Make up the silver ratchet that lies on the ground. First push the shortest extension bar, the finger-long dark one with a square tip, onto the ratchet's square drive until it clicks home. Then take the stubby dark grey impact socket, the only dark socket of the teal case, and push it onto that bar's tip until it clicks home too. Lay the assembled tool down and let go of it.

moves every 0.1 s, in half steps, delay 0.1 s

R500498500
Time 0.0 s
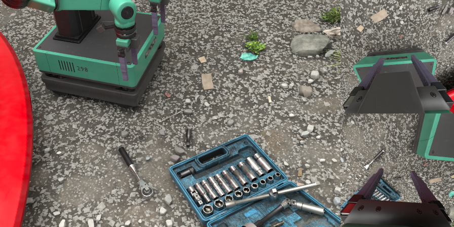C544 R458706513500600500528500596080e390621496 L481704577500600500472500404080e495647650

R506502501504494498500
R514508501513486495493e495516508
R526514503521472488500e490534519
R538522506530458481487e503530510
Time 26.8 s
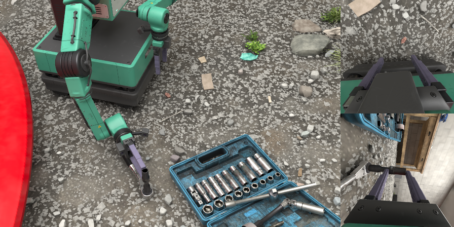C544 R471756442547506412503400495050e417685495 L481751577500600500472500404080e495695650

R500500500500500500500
R502494500
R502490500
R500486500
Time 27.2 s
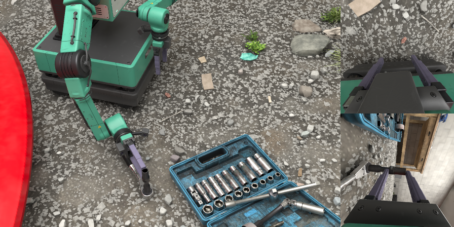C544 R471756442547506412503400495050e416684495 L481751577500600500472500404080e495695650

R500482498
R500484498
R500490500
hold
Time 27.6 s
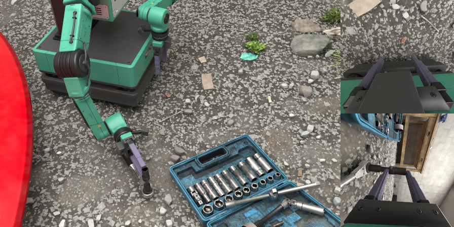C544 R471754442547506412503400495050e416683494 L481751577500600500472500404080e495695650

hold
hold
R500500500
R500504500
R500506500
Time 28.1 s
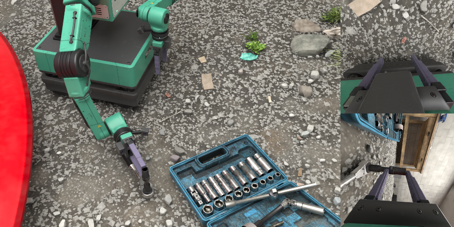C544 R471754441547505412503400495050e416683495 L481751577500600500472500404080e495695650

R500504500500500500510
hold
hold
hold
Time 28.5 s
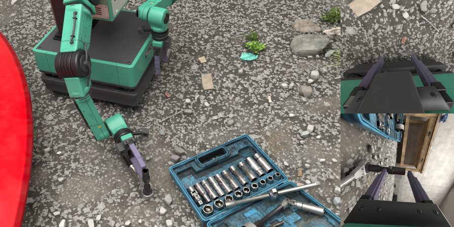C544 R471755441547506412503400495060e416684495 L481751577500600500472500404080e495695650

R498500504
R497500508
R495498512500500500504
R490494519
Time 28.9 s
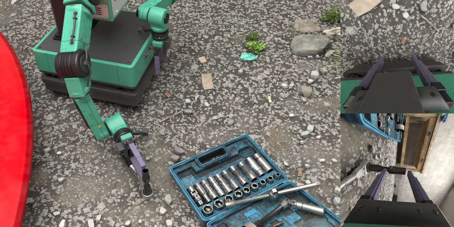C544 R471756442547506412503400495060e416684495 L481751577500600500472500404080e495695650

R485488525500500500508
R485474531
R484462533498500498503
R485456529
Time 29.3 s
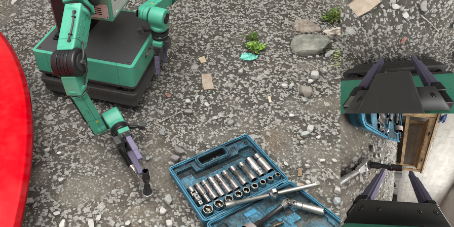C544 R468752448547506412503400494071e414682494 L481751577500600500472500404080e495695650

R488454523
R492462515
R497474510
R500486504
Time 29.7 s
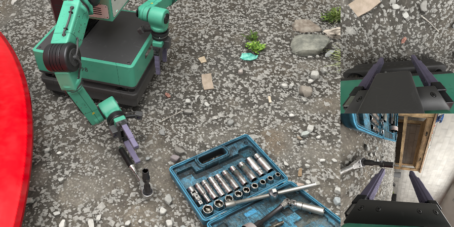C544 R465744452547506412502400495071e411675491 L481751577500600500472500404080e495695650

hold
R500498500500500500500
hold
hold
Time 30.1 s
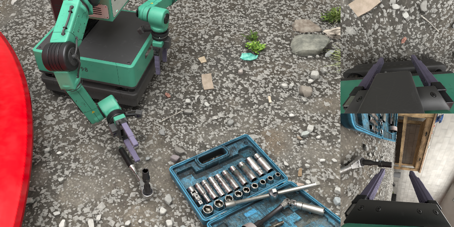C544 R465743452547506412502400495071e410674491 L481751577500600500472500404080e495695650

hold
hold
hold
hold
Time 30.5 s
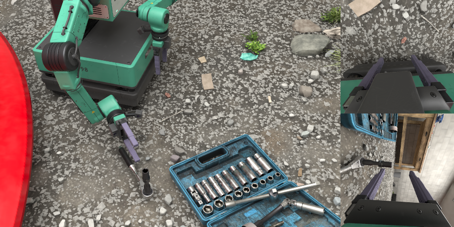C544 R465743452547506412502400495071e410674491 L481751577500600500472500404080e495695650

done
